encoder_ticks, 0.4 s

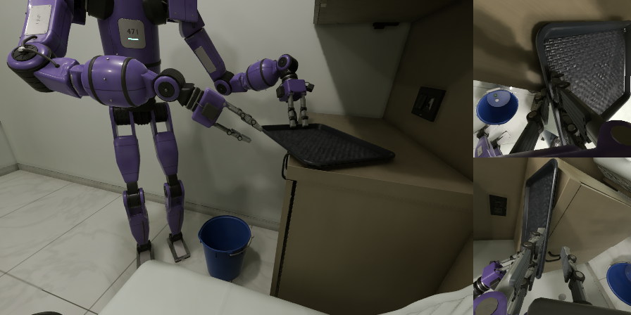R joints 57 21 -58 83 -120 30 -105, 553 244 418, 28 82 -50, -16 -47 -87, 37. L joints 8 33 35 99 49 -83 -122, 456 523 392, 52 -10 -85, 83 -17 53, 11. Torso joints 527. Camera 1075 -73 593, -81 43 -40, 46 89 3
2696,2287,1387,2988,687,2384,849,37,2138,2418,2443,3173,2600,1100,661,11,527

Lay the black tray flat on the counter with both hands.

2710,2290,1375,2967,754,2372,799,37,2098,2391,2516,3198,2534,1113,769,0,527
